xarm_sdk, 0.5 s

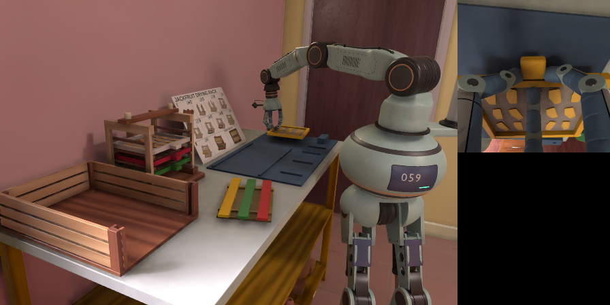R -609 -318 860, 5 10 -99, -58 81 6, 21, tips 0 -22 145, 20 10 145, -9 5 146. Base. Camera 1078 -616 1253, -95 4 -30, 4 100 2
arm.set_servo_cartesian([-609.4, -318.2, 860.0, 176.7, 5.6, -144.8])
arm.set_gripper_position(123)
arm.move_thumb(0.0, -22.1, 145.2)
arm.move_index(19.9, 9.8, 145.4)
arm.move_middle(-9.2, 5.1, 146.0)
base.move(0.0, 0.0, 0.0)

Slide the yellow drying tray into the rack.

arm.set_servo_cartesian([-608.4, -318.0, 860.4, 176.6, 5.7, -144.9])
arm.set_gripper_position(34)
arm.move_thumb(0.0, 4.5, 130.4)
arm.move_index(-14.0, -7.3, 121.4)
arm.move_middle(23.8, -13.9, 117.0)
base.move(54.3, -26.0, 0.0)
